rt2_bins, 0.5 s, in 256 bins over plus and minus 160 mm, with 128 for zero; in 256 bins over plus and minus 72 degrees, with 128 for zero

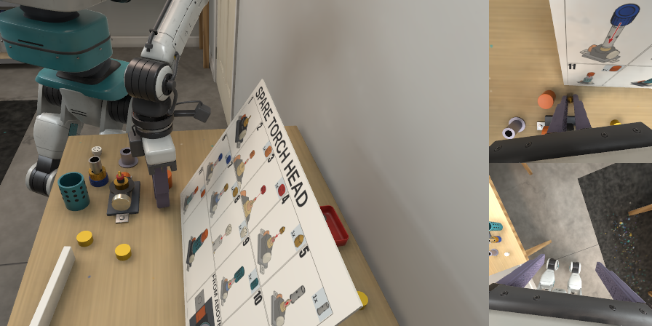R 439 -30 279, 0 0 -100, 0 -100 0, 128. L 419 534 16, 0 0 -100, 78 62 0, 15. Base. Camera 880 829 547, -75 -21 -63, -32 95 6

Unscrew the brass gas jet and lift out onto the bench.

0 128 128 128 128 128 128 0 128 128 127 128 128 128 196 128 128 128
